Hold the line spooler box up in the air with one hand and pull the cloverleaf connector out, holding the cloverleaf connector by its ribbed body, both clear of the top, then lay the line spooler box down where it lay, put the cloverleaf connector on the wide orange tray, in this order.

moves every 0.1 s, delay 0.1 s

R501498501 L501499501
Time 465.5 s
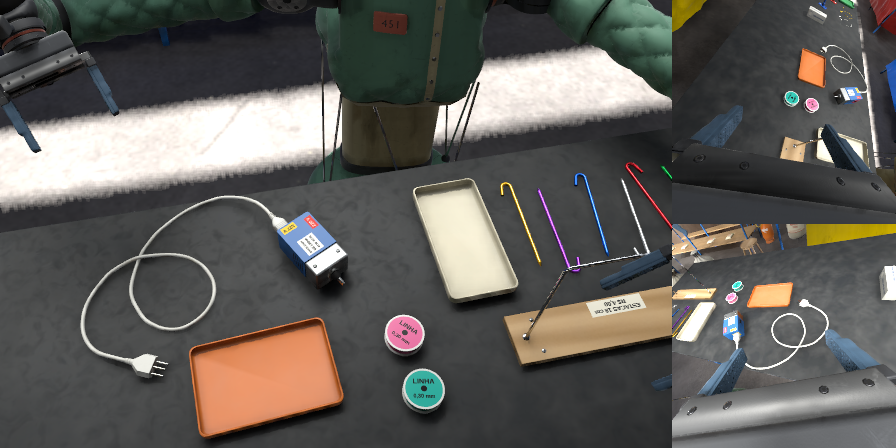C555 R408662406546560434416506447110e350709534 L583659324425565488474488596110e689686419

Le500493499
Le505484503
Le508476505
L501498502e508473505
Le508472506
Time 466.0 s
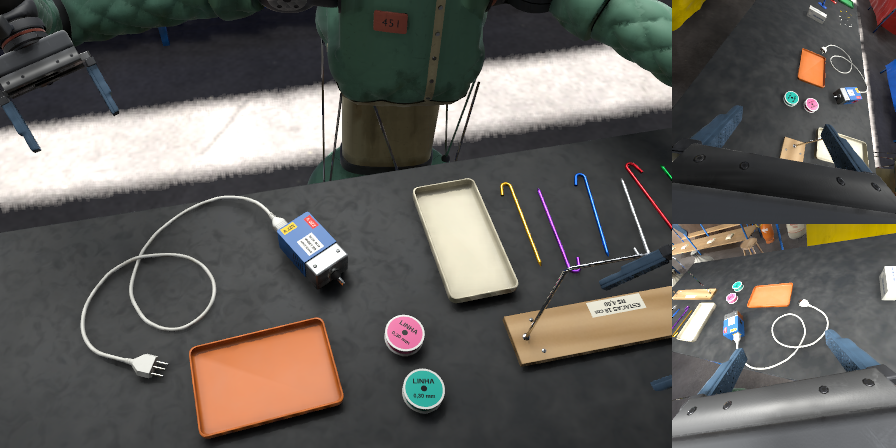C555 R408662406546560434416506447110e350709534 L583659324425566488474487596110e692680421

Re499494499 Le506473506
Le506472507
Le504475505
L501498501e502474504
Le502473505
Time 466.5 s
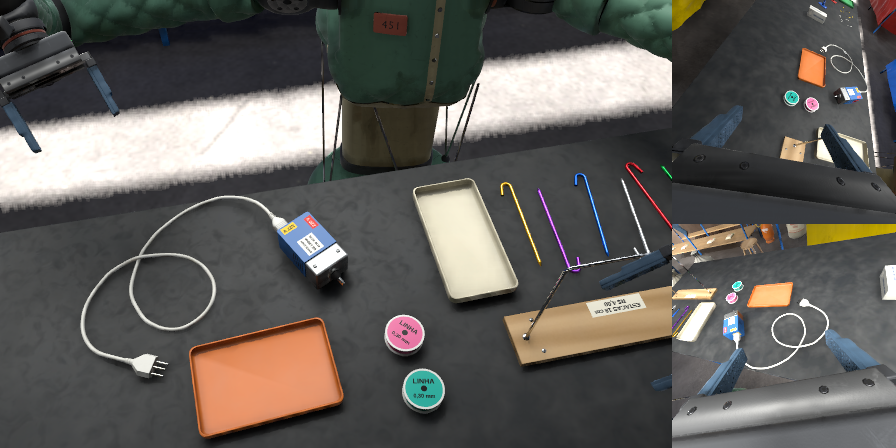C555 R408662406546560434416506447110e350710534 L583659324425565488474487596110e697666425

Le501475505
Le499475503
Le499475504
Le498474504
Le497474504
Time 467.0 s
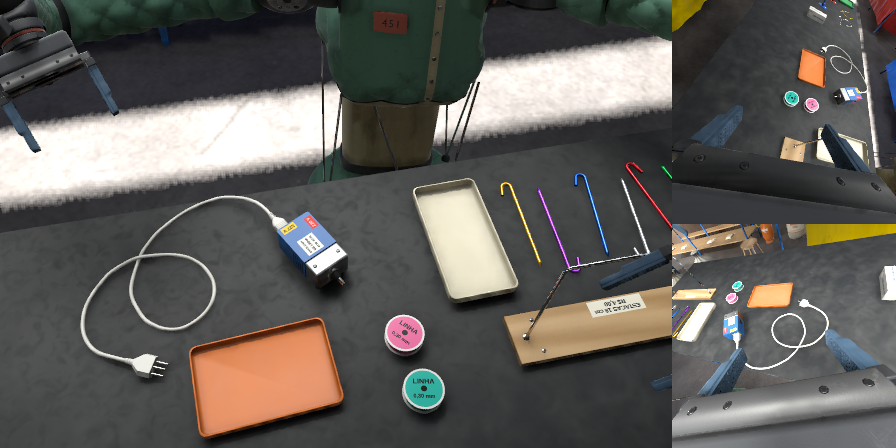C555 R408662406546560434416506447110e350709534 L583659324425565488474487596110e698651429

Le496475503
Le495475503
Le494474503
Le493475502
Le493477502
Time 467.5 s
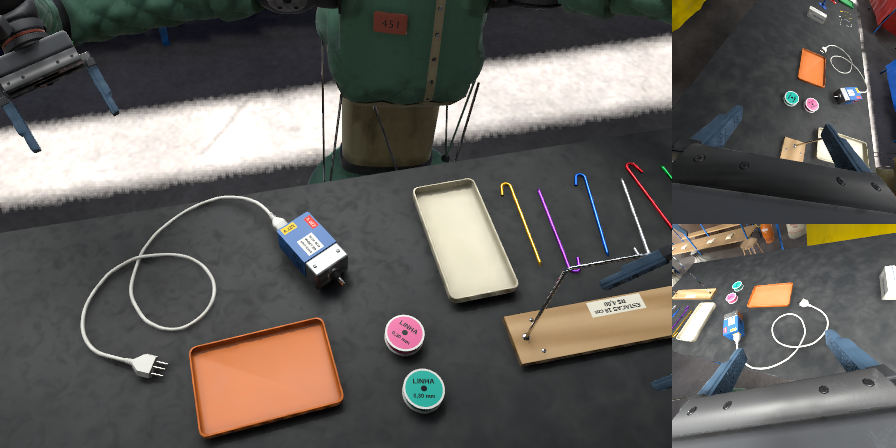C555 R408662406546560434416506447110e350709534 L583659324425565488474487596110e698638433

hold
hold
hold
R511501501503499499460 L486496506498506497490
R520503500507497499460 L469493511496512494500
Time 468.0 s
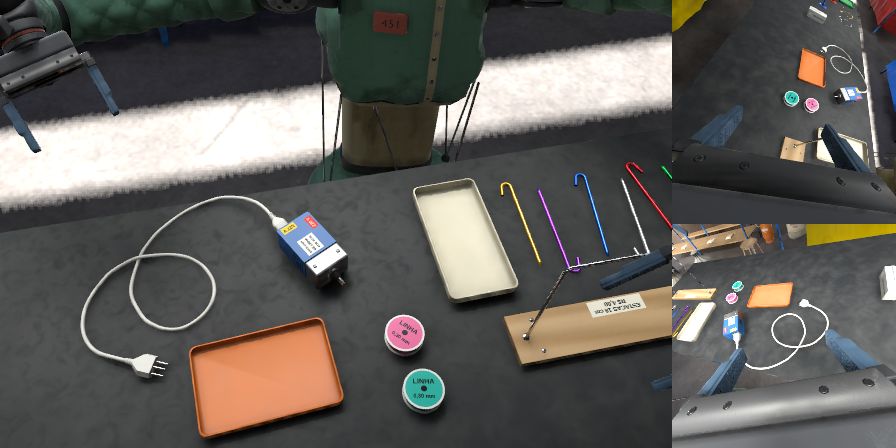C555 R408662406546560434416506447110e350709534 L583659324425566488474488596110e697632434

R527505499509496499460 L454491515495515492500e469484475
R531505499509496498460 L448491517495516492500e465482474
R534506500509497498479 L446491519496516492500e462483473
R536505500509496498500 L445492520496516493500e460485473
R536505499509496498500 L448498521496516494500e462489475
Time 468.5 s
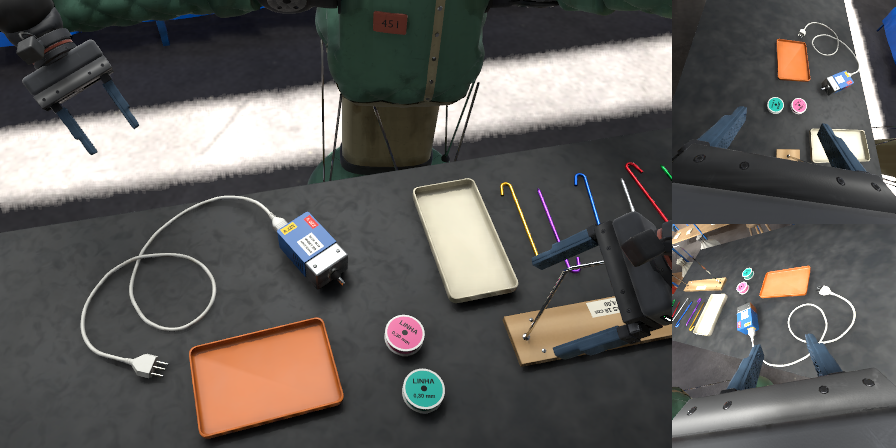C555 R422666405552568447419518444060e347698529 L558656332434575502500497600100e683624425

R537505498509496499500 L450506524496516495500e463494475
R537505498509497499500 L453515527497516495500
R537505499509497499500 L456522529497517495500
R536506500509497498500 L461529530497517495500
R536506499509496498500 L464534530498517496500e471509478
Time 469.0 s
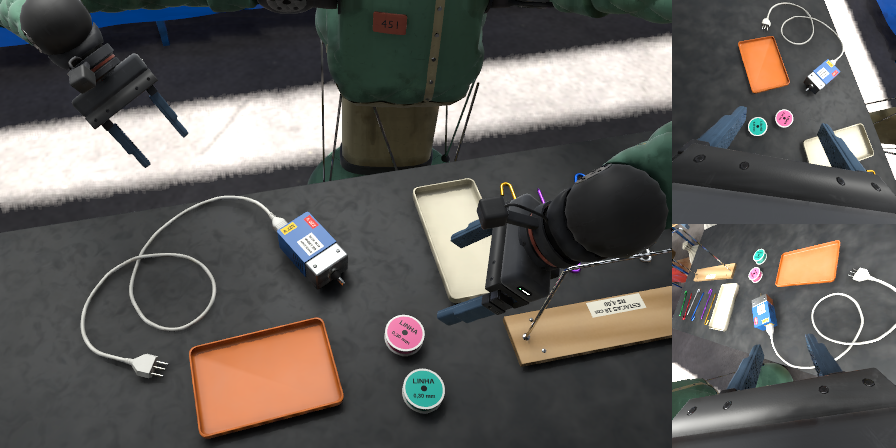C555 R441669403556574462424529443060e344679521 L533663345444581515529502596100e667620415

R536506499508496499500 L467536530498517496500e471510479
R536505499509497499500 L467536531499517496500e469512478
R536505499509497499500 L466537532499517497500e467516477
R534505499509497499500 L467536530499517498500e466516478
R532505499509497499500 L468537530499518498500
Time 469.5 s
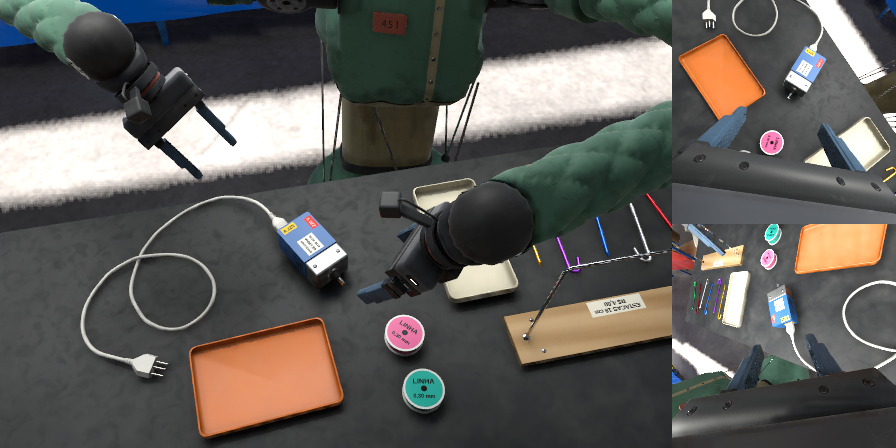C555 R459673402560577478428540444060e345657510 L516682361456585528556502583100e653625405

R529504500509497499500 L469533529500518498500
R525502501509497500500 L473529527500517498500
R520502501508497500500 L480522521500516499500
R513500501505498500500 L489512513500510499500
L497503505500504500500
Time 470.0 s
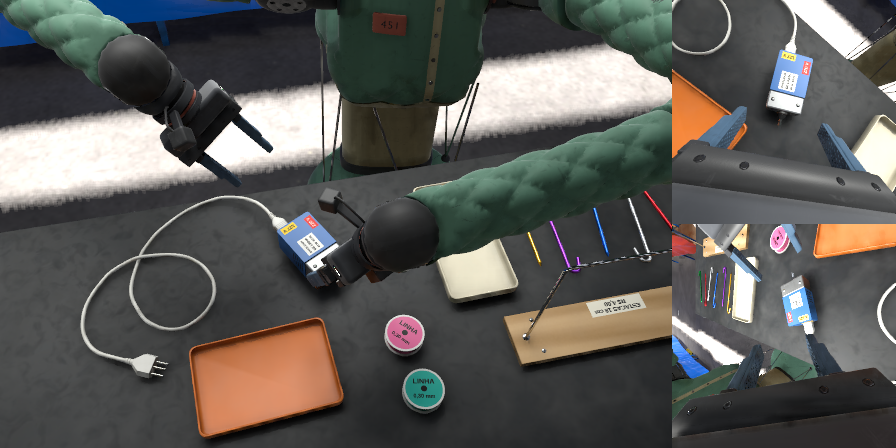C555 R471676401561579493431549447060e351638497 L502698373469587539579500562100e638633397

hold
hold
hold
hold
R501498501
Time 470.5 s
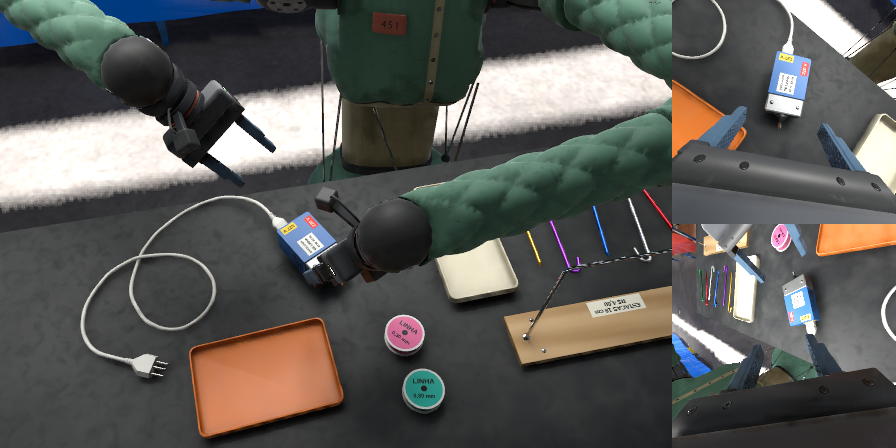C555 R472676401561579494431550447060e351637496 L502698374469587539579500561100e637633396

hold
hold
hold
L494516510501500500490e489508494
Re501502494 L488533519
L485540521
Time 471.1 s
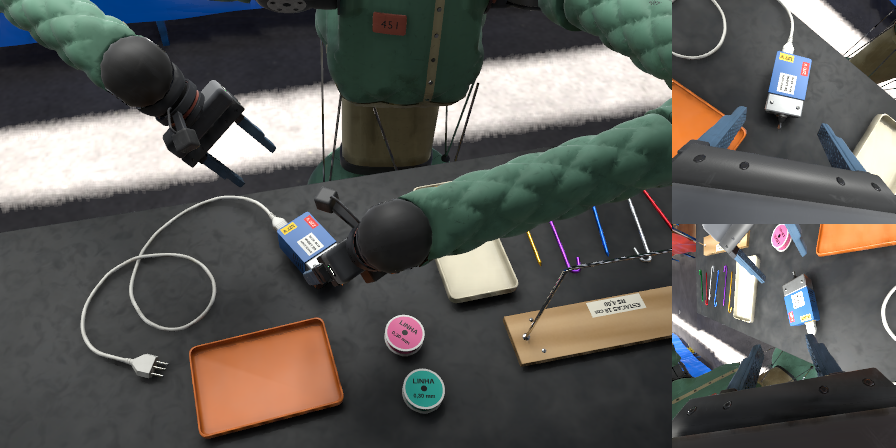C555 R472676401561579494431550447060e351637496 L501700375469587540579500561100e636634396

L489531516500499500500
L492524513
L494518511
L497508506
R501498501
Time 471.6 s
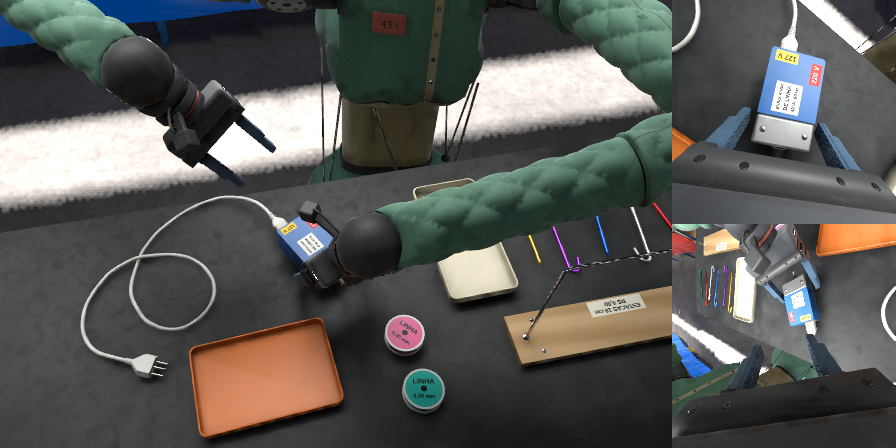C555 R472676401561579494431550447060e351638496 L495716383469586540579499561090e632640393

L501499501
L501499500499500500460
L501499500499500500460
L501498501500500500460
L501498501500500500460
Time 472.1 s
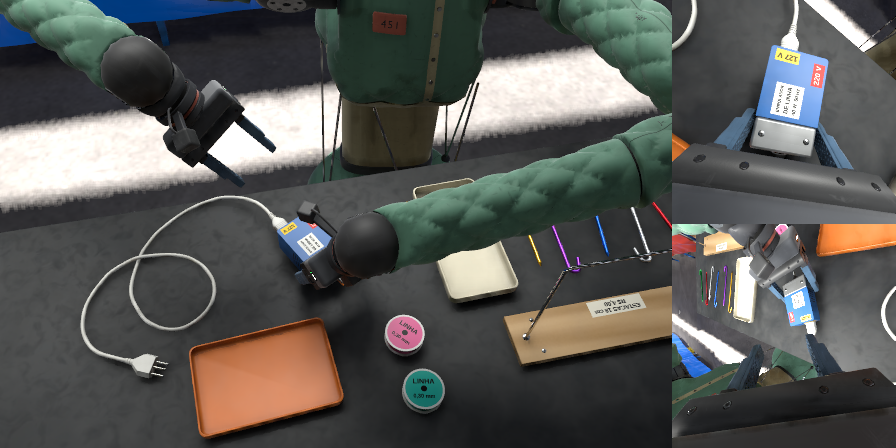C555 R472676401561579494431550447060e351638496 L495717383469587540579500561067e631640393

L501497501500500501490
L500487501498500503490
L500477501496500506490e506494503
L499473500492500510500
L500475500489500513500
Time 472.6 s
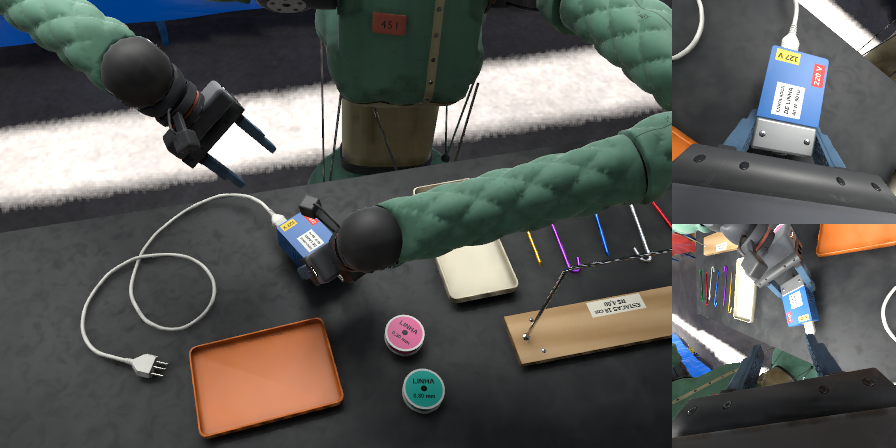C555 R472676401561579494431550447060e351638496 L495713383466586537579504562065e633639394

L500479499488500515500
L500482499488500516500
R501499501 L499484499489500516500
L499485499489500516500
L499485500488501516500
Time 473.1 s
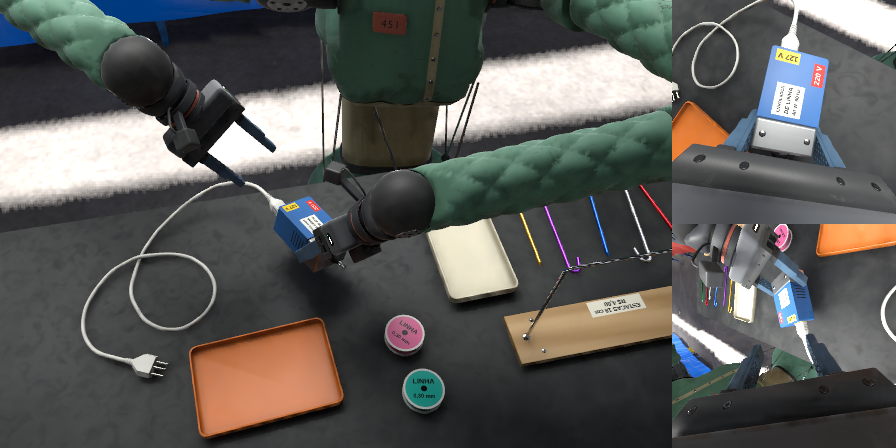C555 R472676401561579494431550447060e351638496 L494704382445581520573536557065e646638398

L500484500488500516500e520512506
L500483500488500517500e519513506
L500482500488500517500
L501483500488500516500
L500483500488500516500
